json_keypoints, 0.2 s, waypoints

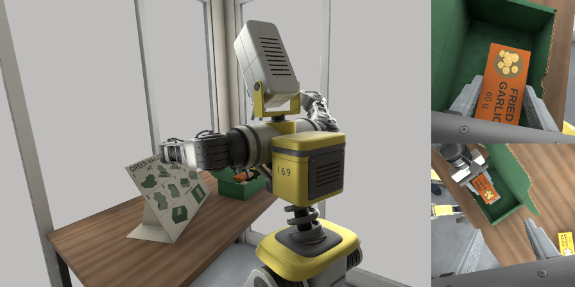R 480 -270 370, 0 38 -93, 100 1 0, 60. L 410 -113 93, 17 -43 -88, -92 -38 0, 57. Base. Camera -431 459 438, 88 -45 -17, -46 -88 -7
{"right": {"points": [480.4, -315.1, 481.0, 440.3, -270.3, 369.7, 520.5, -269.8, 369.9]}, "left": {"points": [389.0, -61.5, 199.6, 374.2, -128.1, 93.6, 445.7, -98.6, 93.3]}, "base": [0.0, 0.0, 0.000]}

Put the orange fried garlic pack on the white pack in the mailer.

{"right": {"points": [480.2, -314.8, 482.1, 440.2, -269.8, 370.8, 520.4, -269.3, 371.1]}, "left": {"points": [391.8, -58.8, 167.5, 378.3, -125.4, 61.5, 448.2, -96.3, 61.4]}}
